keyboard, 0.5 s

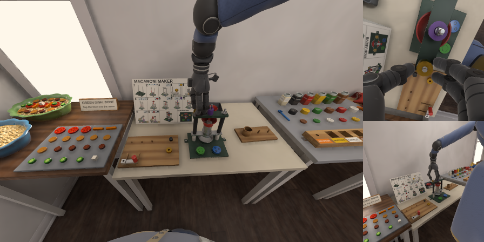R 71 346 470, -1 100 0, 29 0 -96, 32, tips 0 -27 176, 15 27 178, -15 27 178. Head 8 42. Camera 588, 0 67 74, 100 0 0

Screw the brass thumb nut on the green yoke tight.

> a1 f3 s1 q33 x10 thumb 0 2 1 index 0 -6 1 middle 0 -3 0
